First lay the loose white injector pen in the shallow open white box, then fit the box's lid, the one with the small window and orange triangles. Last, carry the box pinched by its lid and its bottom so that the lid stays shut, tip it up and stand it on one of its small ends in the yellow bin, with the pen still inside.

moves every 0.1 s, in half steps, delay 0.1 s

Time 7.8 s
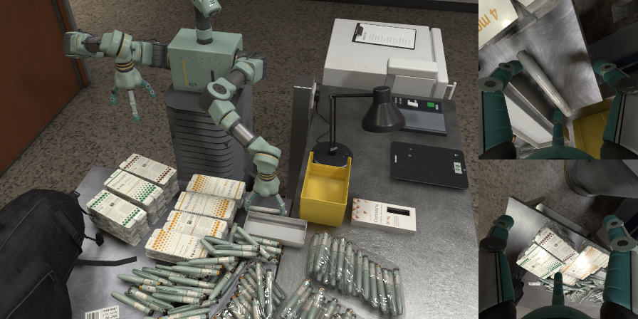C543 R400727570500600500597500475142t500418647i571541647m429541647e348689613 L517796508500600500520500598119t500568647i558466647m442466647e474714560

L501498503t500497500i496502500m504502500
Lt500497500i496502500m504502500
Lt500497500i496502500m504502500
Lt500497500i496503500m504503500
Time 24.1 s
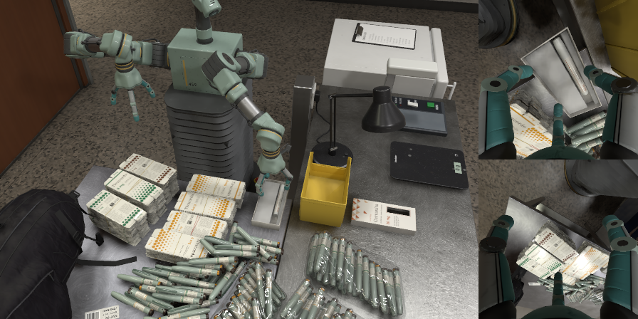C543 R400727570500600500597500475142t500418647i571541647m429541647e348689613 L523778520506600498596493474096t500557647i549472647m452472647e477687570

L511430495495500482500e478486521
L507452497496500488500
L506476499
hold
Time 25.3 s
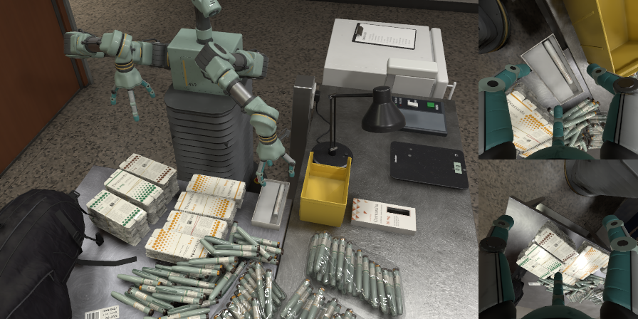C543 R400727570500600500597500475142t500418647i571541647m429541647e348689613 L524766518516599495595483475099t500558647i550471647m450471646e474684573

hold
hold
L510490500499500497500t500503500i503498500m497499500
L521482497498500492500t500512500i510494500m490494500
L544466492497500486500t500520500i517490500m483490500
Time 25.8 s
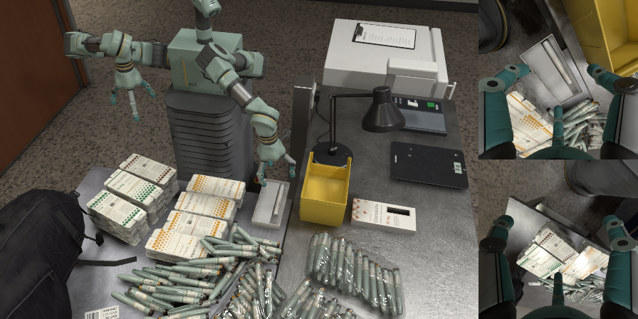C543 R400727570500600500597500475142t500418647i571541647m429541647e348689613 L525766518517598495595482475102t500559647i551471647m449470646e474685573

L565454486495500479500t500515500i516491500m484491500
L587444479494500474500t500511500
L603442474493500471500t500505500
L615450467494498469500t500502500e543518469
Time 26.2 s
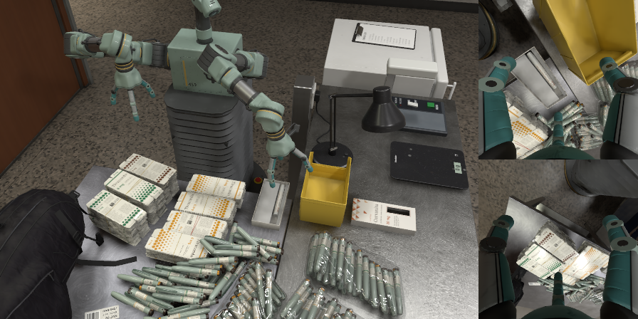C543 R400727570500600500597500475142t500418647i571541647m429541647e348689613 L539757514531595492592468476142t500579647i569460647m431460646e477685571

L623464463495498468500
L626480458495498468500
L628492454495498468500
L629498453496498471500
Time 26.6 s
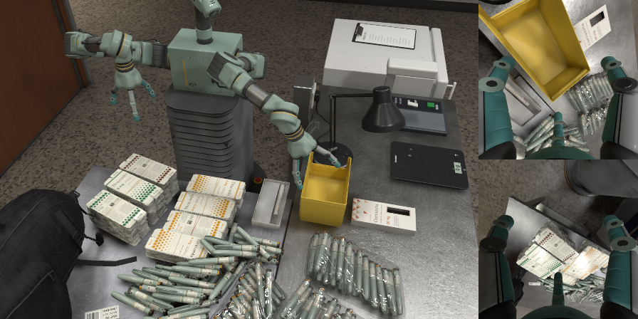C543 R400727570500600500597500475142t500418647i571541647m429541647e348689613 L559752507546588491585453478142t500579647i569460647m431460647e483689566

L629500453496498471500
L628504454496498471500e584566456
L623510458496500473500
L614524469495500479500
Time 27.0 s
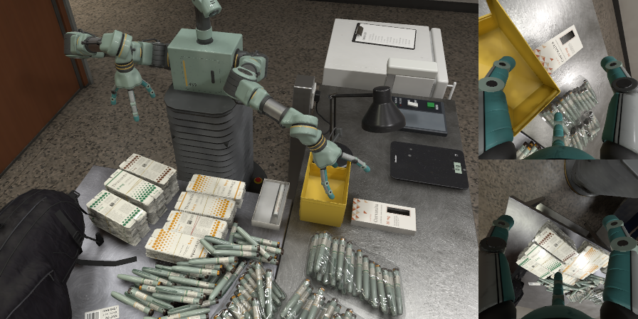C543 R400727570500600500597500475142t500418647i571541647m429541647e348689613 L584753497562577490575437480142t500579647i569460647m431460647e500701556

L604536479495502487500
L593552491495502494500
L583562499496504499500
L577570504496504502500
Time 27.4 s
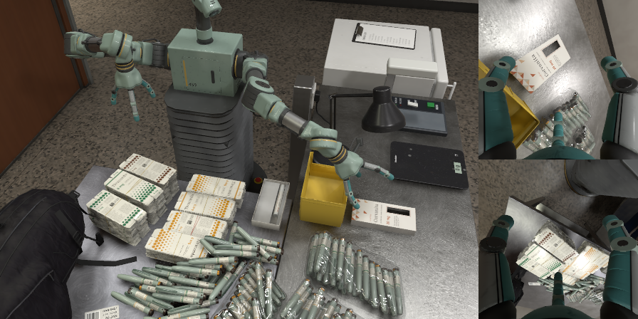C543 R400727570500600500597500475142t500418647i571541647m429541647e348689613 L600760494567574488571433481142t500579647i569460647m431460647e511708553

L573570506495504504500
L568564507495504504500
L559556506
L543540505496504502500
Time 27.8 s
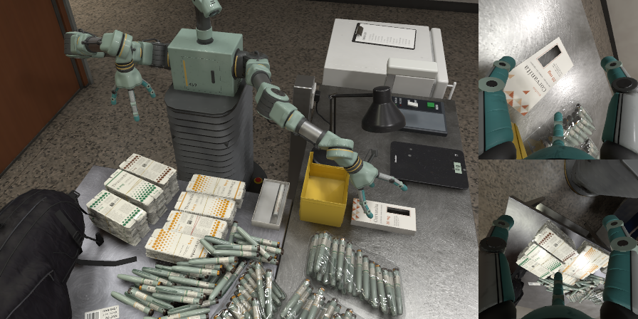C543 R400727570500600500597500475142t500418647i571541647m429541647e348689613 L613772495565575485572434481142t500579647i569460647m431460647e523716552

L528526505
L512510503
hold
hold
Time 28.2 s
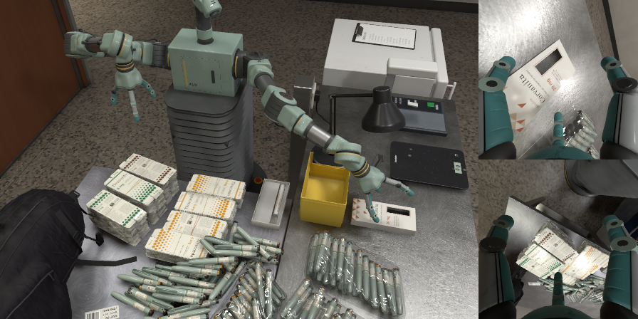C543 R400727570500600500597500475142t500418647i571541647m429541647e348689613 L618778495564575483573434480142t500579647i569460647m431460647e530720553

hold
hold
hold
L497494505
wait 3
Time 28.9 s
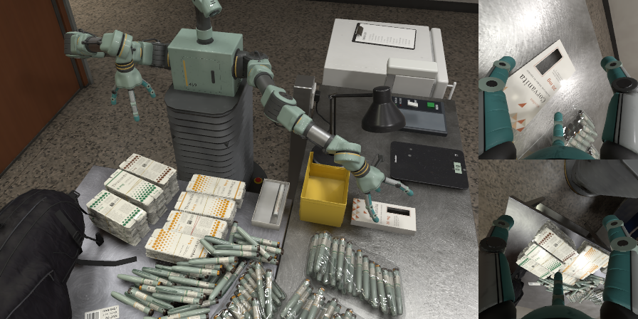C543 R400727570500600500597500475142t500418647i571541647m429541647e348689613 L618777495564575483573434480142t500579647i569460647m431460647e529720553

hold
L502502501
L504510501
L513524499
L519536496
L524546497499500502500
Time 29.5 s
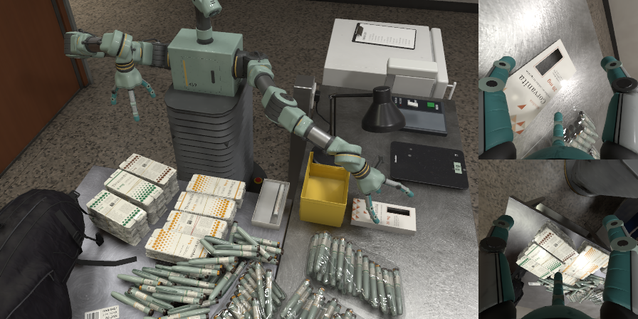C543 R400727570500600500597500475142t500418647i571541647m429541647e348689613 L618779494564575483572434480142t500579647i569460647m431460647e531722553

L524548497
L521544497
L516538499500500500500
L510526500
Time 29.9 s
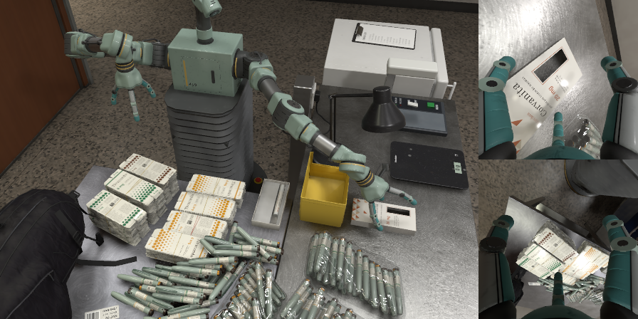C543 R400727570500600500597500475142t500418647i571541647m429541647e348689613 L623789493563576483573434480142t500579647i569460647m431460647e539732554

L506516502
L501506503
Lm501500500
Li499500500
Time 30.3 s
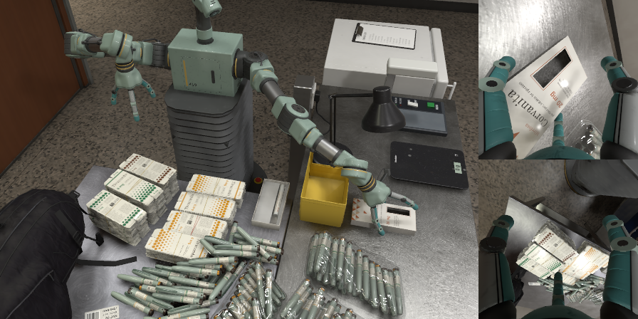C543 R400727570500600500597500475142t500418647i571541647m429541647e348689613 L625792492563576483573434480142t500579647i569461647m431461647e541735555

Lt500496500i496501500m504501500
Lt500488500i489505500m511505500
Li489505500m511505500
Lt500491499i491504500m509504500
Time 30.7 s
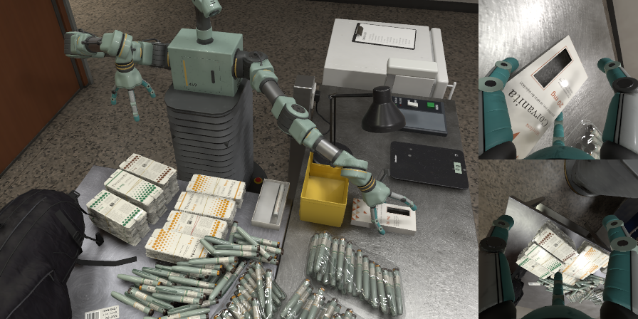C543 R400727570500600500597500475142t500418647i571541647m429541647e348689613 L624793493563576483573435480123t500570647i560465647m440466647e542735555

hold
Lt500505501i498501501m503501501
Lt500502501i493504501m508504501
Lt500496502i487508502m514508502
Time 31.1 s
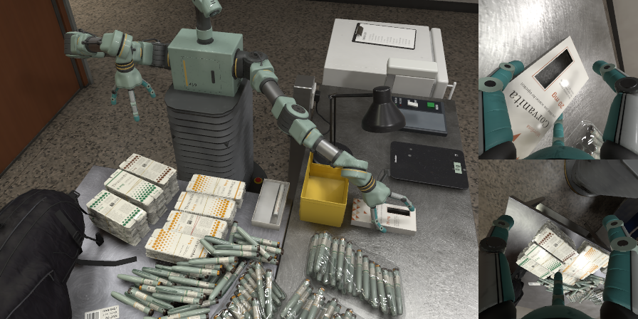C543 R400727570500600500597500475142t500418647i571541647m429541647e348689613 L625793493563576483573435480119t500570648i558467647m443467647e541735555

Lt500491501i485508501m515508501
hold
Lt500497501
hold
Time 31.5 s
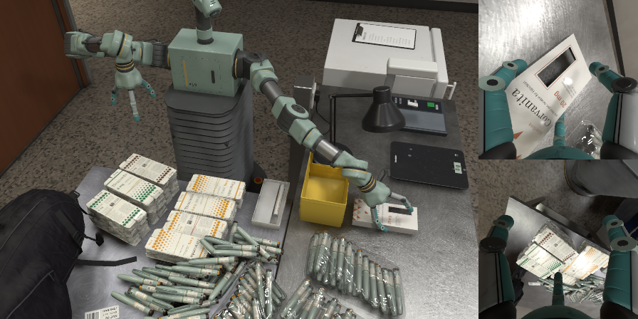C543 R400727570500600500597500475142t500418647i571541647m429541647e348689613 L625793493563576483573435480109t500562649i557472647m444472647e541735555

hold
Lt500508498i500496499m500496499
Lt500503497i500495499m499495499
Li499495499m500494499
Li498496500m501496500
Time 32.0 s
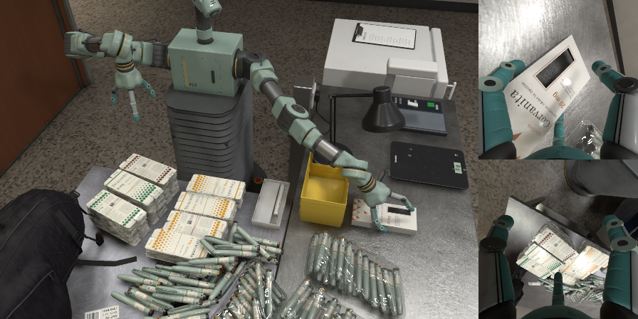C543 R400727570500600500597500475142t500418647i571541647m429541647e348689613 L625793493563576483573435480116t500565647i558467646m442468646e541735555

Lm502497500
Li497499500
Lm503500500
Li498501500m502500500
Lt500498500i496503501m504504501
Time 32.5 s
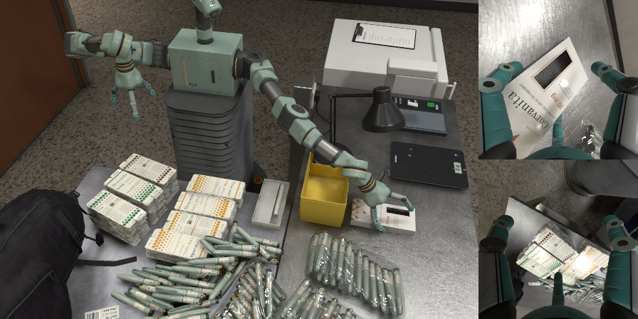C543 R400727570500600500597500475142t500418647i571541647m429541647e348689613 L625793493563576483573435480117t500564646i558465646m442465646e541735555

Lt500493501i490507502m510507502
Lt500488501i483511502m517511502
Lt500487501i480512501m521511501
Lt500491500
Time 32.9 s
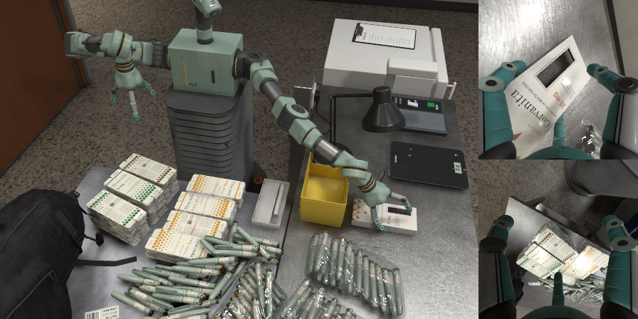C543 R400727570500600500597500475142t500418647i571541647m429541647e348689613 L625793493563576483573435480104t500554647i556472647m443472647e541735555

Li481506500
L499494504t500513499i500496499m501496499
L498490503i500495499m500495499
L498480503i499495499m501495499
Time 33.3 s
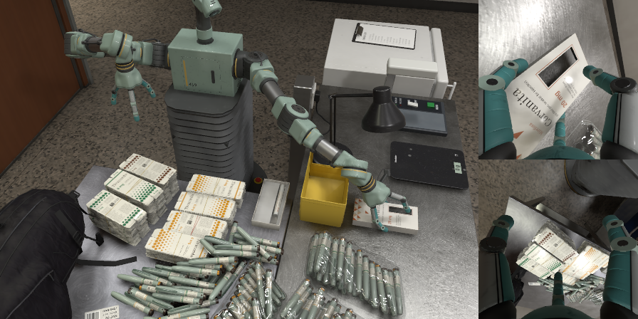C543 R400727570500600500597500475142t500418647i571541647m429541647e348689613 L625793493563576483573435480106t500556647i558473647m443472647e541735555

L496468499498500496500i497495500m503495500
L492456497498500492500t500501500i496496500
L488448492497500486500i495497500m504498500
L488452489499500484500m504500500
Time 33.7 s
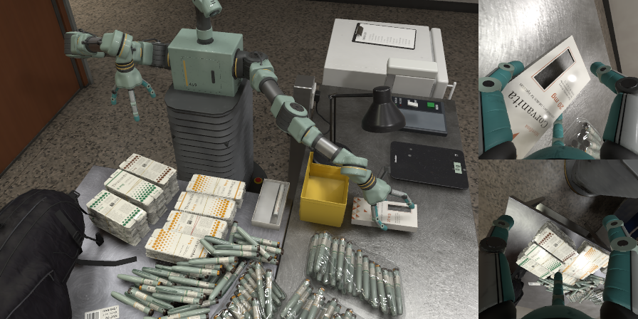C543 R400727570500600500597500475142t500418647i571541647m429541647e348689613 L624787491566573483570432481116t500564647i558466646m443466646e539732554

L490462490497500486500i495500501m505501501
L493474495i494501501
Li494502501m506502501
Li493503501m506503501
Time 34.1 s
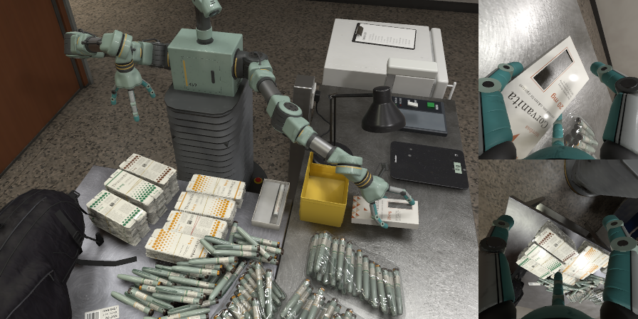C543 R400727570500600500597500475142t500418647i571541647m429541647e348689613 L623782490570569482566427481116t500564647i557465646m443465646e535731553

Li493503501m507503501
Li493504501m508503501
Li493504501m508503501
Li492504501m508503501
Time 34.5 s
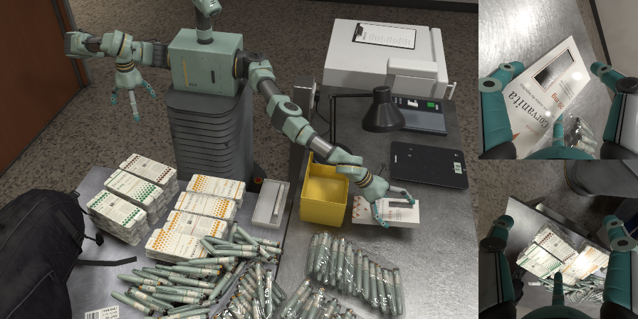C543 R400727570500600500597500475142t500418647i571541647m429541647e348689613 L623782490570569482566427482114t500564647i557467646m443467646e535731553

Lm508503501
Li491502501m509503501
R499496504 Li491502501
R499488504e502492497 L498486503m510503501e504492501
R498474503e502478497 L498472503i490502501e504478501
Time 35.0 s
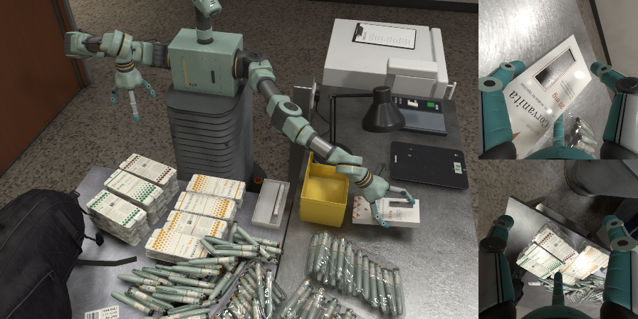C543 R400727570500600500597500475142t500418647i571541647m429541647e348689613 L623782490570569482566427481113t500564647i557468646m443468646e535731553

R499456502e502462497 L498454503e504462501
R499442502e504448498 L498440506i489502501m511502500e504452501
R501434503e506442499 L498432506e502446501
R499438504e504444498 L497436505e503450499
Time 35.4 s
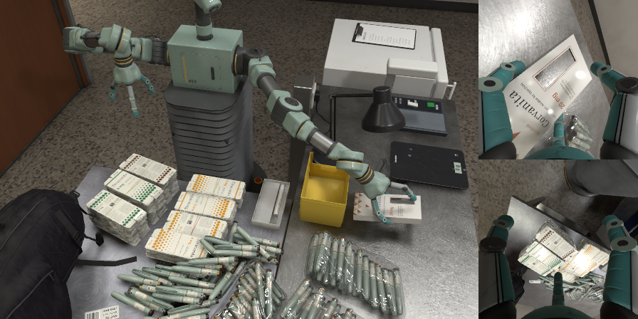C543 R400721570500600500597500475142t500418647i571541647m429541647e349683613 L623776490570569482566427482113t500564647i557468646m443469646e535725553

R498444503e502448497 L497440505i488502501m511502501e504452501
R498448503e501450496 L498446503m512502501e504456501
R498446503e502448497 L498444503e504454501
R498448503e502450497 L498446503i487502501e504456501
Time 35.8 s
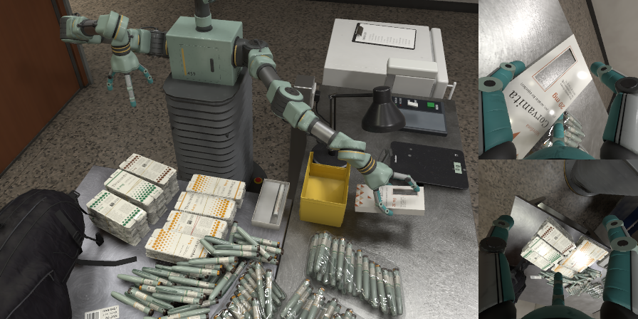C543 R400710570500600500597500475142t500418647i571541647m429541647e349673613 L623765490570569482566427481113t500564647i557468646m443469646e535714553

R498448503e502452497 L497444505m513502501e504456501
R498452503e501456496 L497448505e504458501
R498462503e497462493 L497458505i486502501e504466501
R498478503e497476493 Lm514501501e506482502
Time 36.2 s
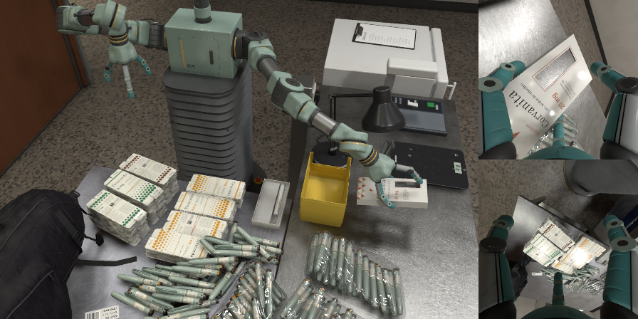C543 R400702570500600500597500475142t500418647i571541647m429541647e349665613 L623756490570569482566427481113t500564647i557468646m444469646e535706553

hold
R499498502 L499496504i485502501
L499494504
Lm515502502
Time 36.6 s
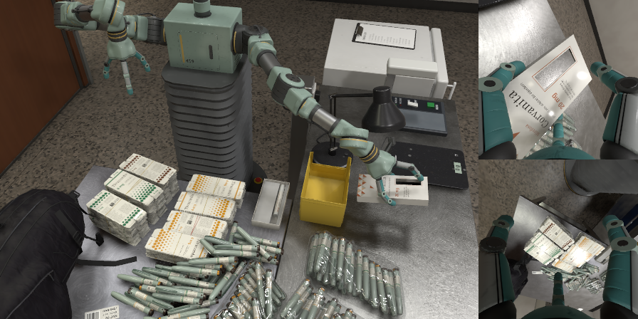C543 R400699570500600500597500475142t500418647i571541647m429541647e348661612 L623754489570569482566427481113t500564647i557468646m444468646e536703553

Li484502501
hold
Lm516503501
L493494503
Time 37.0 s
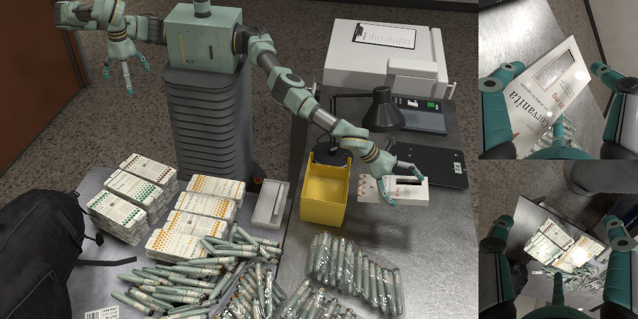C543 R400699570500600500597500475142t500418647i571541647m429541647e348661613 L623754490570569482566427482113t500564647i556468646m443467647e535702553

L487494501501504503500i484503501m517503501
L476490496499508509500i483503501
L462486491499514516500
L447482485497520522500m518504500
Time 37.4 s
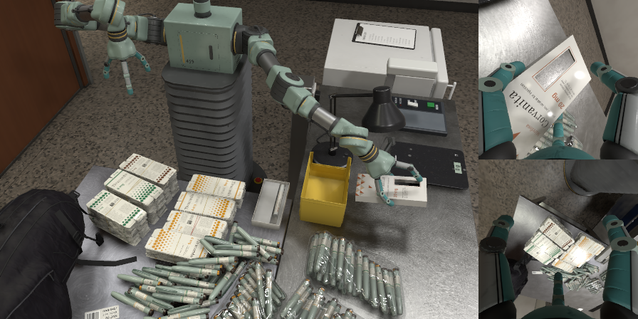C543 R400699570500600500597500475142t500418647i571541647m429541647e348661613 L621754489568571480568429480113t500564647i556468646m443468647e535701553

L434480479495526528500
L427478476495530533500i482503501
L423478474495530535500
L423478474496530534500m518503500
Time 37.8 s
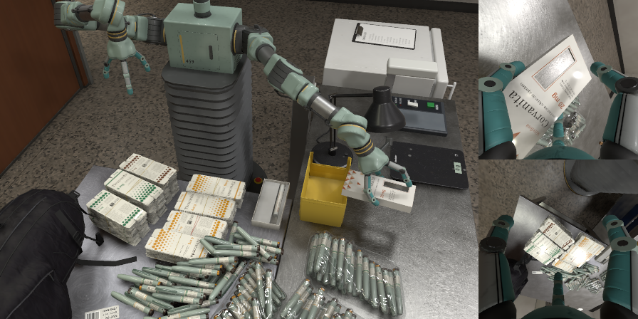C543 R400699570500600500597500475142t500418647i571541647m429541647e348661613 L608751483548581468576443468113t500564647i557468646m444468647e533687554

L425480475496530534500
L421482477496532531500i481504500e510476510
L418484485496532527500i480504500m519503500e494478505
L409490498496536519500e467472499
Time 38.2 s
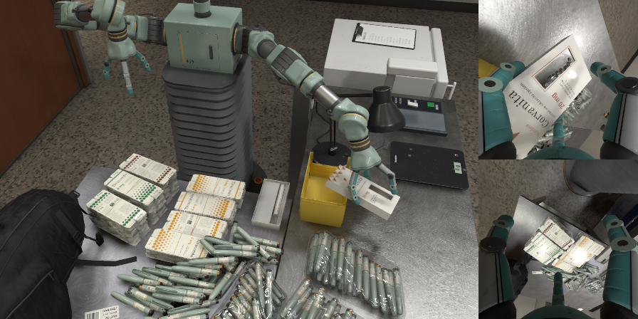C543 R400699570500600500597500475142t500418647i571541647m429541647e348661613 L594749479525588459578456455113t500564647i556468646m444468646e535680556

L402494513496538509500e442458499
L394500527496540499500e424448501
L390504536496542492500i480504500e411446507
L387506544496544488500m520504500e406454506
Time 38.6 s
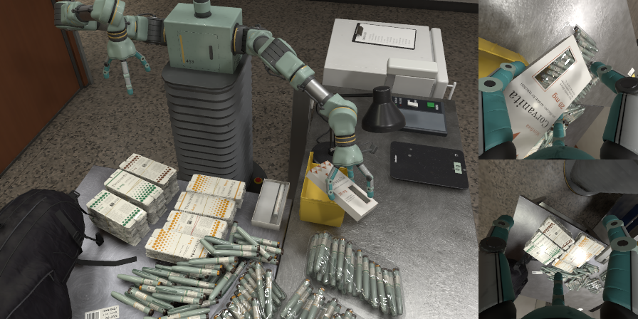C543 R400699570500600500597500475142t500418647i571541647m429541647e348661613 L576749481513587453567457439113t500564647i556468646m444468646e523671557

L389508545496544488500i479504500e401468507
L391508546495544487500m521504500e397482505
L391510546495544487500e393498504
L389510545495544487500e393504507
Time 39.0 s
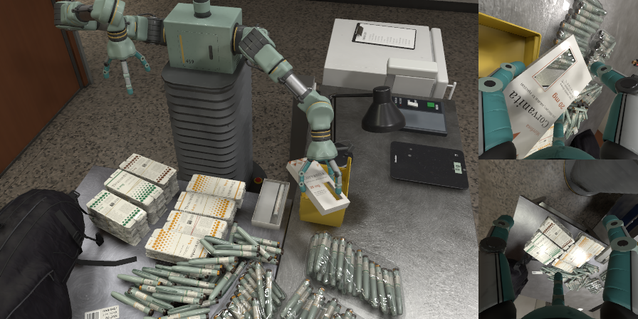C543 R400699570500600500597500475142t500418647i571541647m429541647e348661612 L556751489506585447545450426112t500564647i556468646m444468646e506665559

L387510544495544487500e392514509
L390510544495544487500i478504500m522504500e403510514
L393510543496544488500e418504517
L401520539497542491500e441502515
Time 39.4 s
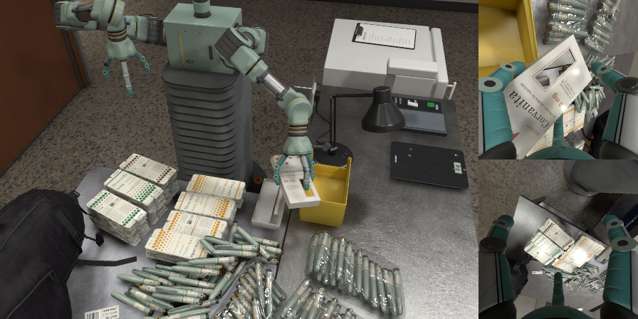C543 R400699570500600500597500475142t500418647i571541647m429541647e348661613 L537753496499583444520445419112t500564647i556468646m444468646e488666562

L417532533497542493500e462510506
L440554524499538497500m523504500e482534490
L461574514502536501500i477504500e499562473
L478584507504532505500e510582464
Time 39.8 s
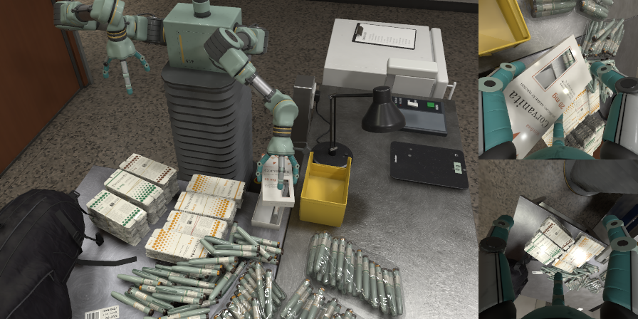C543 R400699570500600500597500475142t500418647i571541647m429541647e348661613 L524761501488582445499444417112t500564647i556468646m444468646e483670562

L492584502503528507500e520592460
L499568502503522507500e519578469
L501548503501516506500m524504500e515560479
L501526503i476504500e508536488
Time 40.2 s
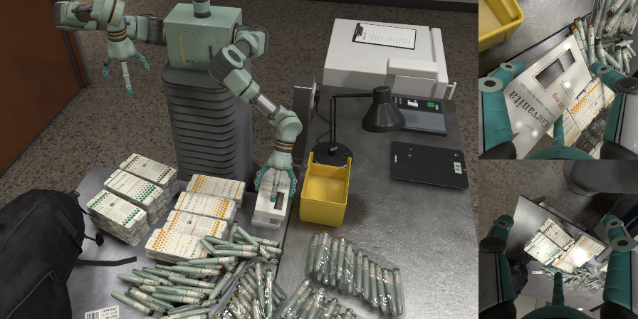C543 R400699570500600500597500475142t500418647i571541647m429541647e348661613 L523775501477583449489446417112t500564647i556468646m444468646e486683556

Le502522494
hold
Lm525504500
hold
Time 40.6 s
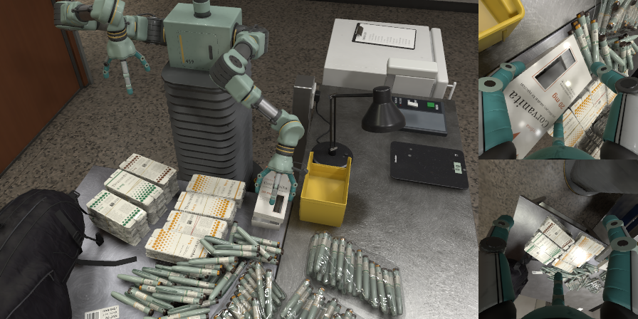C543 R400699570500600500597500475142t500418647i571541647m429541647e348661613 L522776501476583449488445417112t500564647i556468646m444468646e486685555

Li475504500
hold
Lm526504500
hold
L502498501
Li474505500
hold
Lm527504500
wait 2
L501502503i473505500m527504499
L501510503
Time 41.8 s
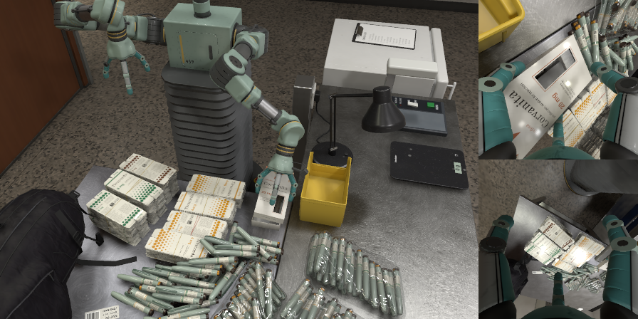C543 R400699570500600500597500475142t500418647i571541647m429541647e348661613 L523777501476583449488445417112t500564647i556468646m444468646e486685555

L501522503502502501500m528504499e497536493
L501532503e490552493
L499534504e490556493
L495528507
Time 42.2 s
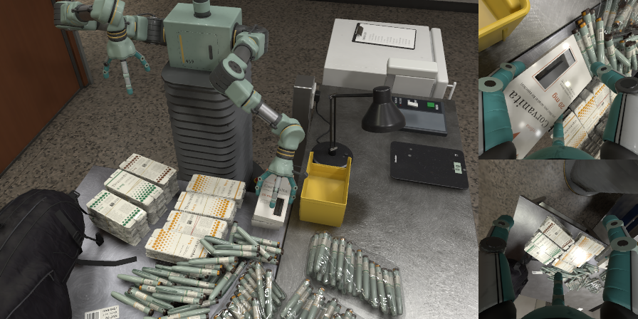C543 R400699570500600500597500475142t500418647i571541647m429541647e348661613 L523781501475583450488446417112t500564647i556468646m444468646e486689555

L493514514i472505499
L491504520
L489498524498500499500m529504499
L488496521498502496500
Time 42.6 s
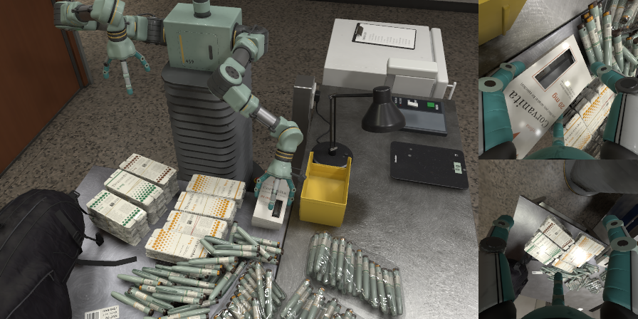C543 R400699570500600500597500475142t500418647i571541647m429541647e348661613 L521784503475583450488446417112t500564647i556468646m444468646e484694554

L489496517497502493500i471505499
R501498503 L490498510495502489500
L493500507495500487500
L493502507494500484500
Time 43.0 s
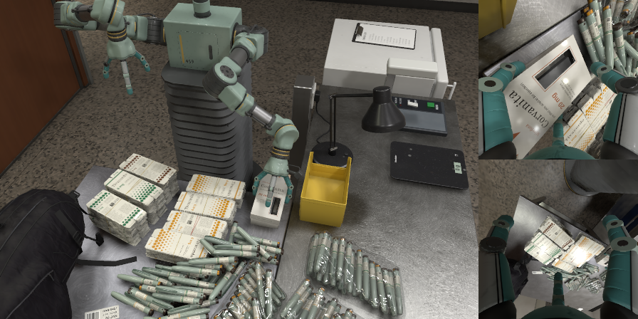C543 R400699570500600500597500475142t500418647i571541647m429541647e348661613 L519784505479583448484445418112t500564647i556468646m444468646e478694556

L495504507493500485500m530505499
L495504507493500488500i470505499
L498506506492500494500
L501506506491500499500
